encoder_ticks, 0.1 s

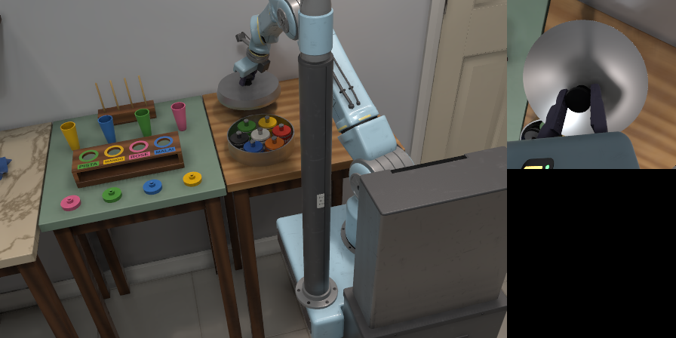R joints -16 46 -9 80 16 42 126, 712 156 971, 32 22 -92, 57 -82 0, 33. Torso joints 535. Base. Camera -740 396 1798, 77 -12 -63, -21 -97 -8
1863,2566,1943,2960,2229,2528,3480,33,535,0,0,2048

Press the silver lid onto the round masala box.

1853,2492,1950,3061,2237,2503,3463,0,535,0,0,2048
